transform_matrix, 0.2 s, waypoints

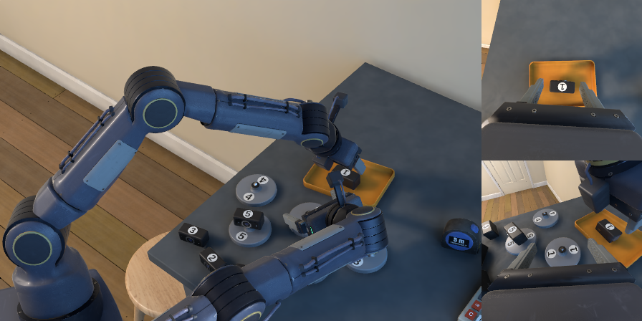R 587 243 928, -25 81 -52, 95 30 0, 104. L 684 341 938, 38 33 -87, 65 -76 0, 72. Camera 357 -824 2162, 7 71 -70, 97 -20 -11
right matrix: -0.158 0.954 -0.254 0.587 0.497 0.299 0.814 0.243 0.853 0.002 -0.522 0.928; gripper: 0.104
left matrix: 0.662 0.648 0.377 0.684 0.560 -0.762 0.326 0.341 0.498 -0.005 -0.867 0.938; gripper: 0.072

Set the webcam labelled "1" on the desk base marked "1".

right matrix: -0.157 0.954 -0.254 0.587 0.497 0.299 0.814 0.243 0.853 0.002 -0.522 0.928
left matrix: 0.662 0.647 0.377 0.685 0.560 -0.762 0.326 0.337 0.498 -0.005 -0.867 0.924
